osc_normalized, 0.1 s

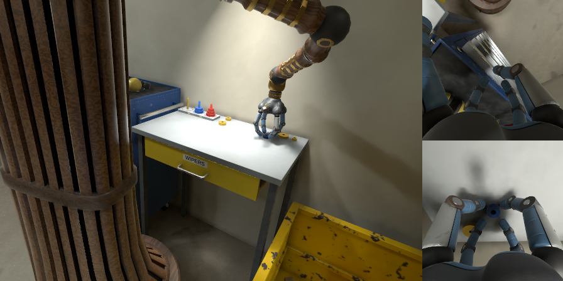R 575 -523 887, 0 0 -100, 87 50 0, 53, tips 0 -37 179, 36 0 179, 0 36 178, -36 0 179. L 398 337 1034, 0 0 -100, -99 14 0, 20, tips 0 14 179, 140 0 161, 0 -26 179, -45 0 179. Base. Camera -623 -560 1342, 88 24 -41, 30 -95 8

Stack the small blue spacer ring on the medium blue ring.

[0.002, -0.003, -0.014, 0.000, 0.000, 0.000, 0.45, 0.000, 0.000, 0.000, 0.000, 0.000, 0.000, 0.000, 0.000, 0.000, 0.000, 0.000, 0.000, 0.000, 0.000, 0.000, 0.000, 0.000, 0.000, 0.79, 0.000, 0.000, 0.000, 0.000, 0.000, 0.000, 0.000, 0.000, 0.000, 0.000, 0.000, 0.000, 0.000, 0.000, 0.000]
